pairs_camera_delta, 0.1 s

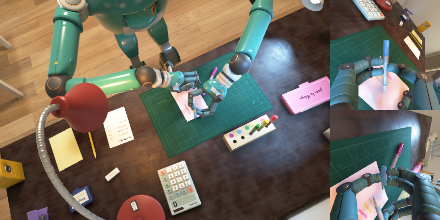R 122 -104 930, 80 5 60, 56 -43 -71, 5, tips 0 -13 128, 12 9 130, -12 9 130. L 109 4 869, -62 68 40, -78 -56 -26, 4, tips 0 12 129, 12 -9 130, -12 -9 130. Base. Camera 1619, -11 -35 -93

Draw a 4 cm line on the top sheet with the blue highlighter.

R: position x=+0 y=+1 z=+3 rotation rx=+0.1 ry=+0.1 rz=-0.1 grip=-5 thumb thumb_x=+0 thumb_y=+15 thumb_z=-10 index index_x=+0 index_y=-14 index_z=-9 middle middle_x=+0 middle_y=-14 middle_z=-9 | L: position x=+1 y=+1 z=+1 grip=-4 thumb thumb_x=+0 thumb_y=-15 thumb_z=-10 index index_x=+0 index_y=+15 index_z=-10 middle middle_x=+0 middle_y=+13 middle_z=-8 | base forward=+0 left=+0 turn_left=+0.0
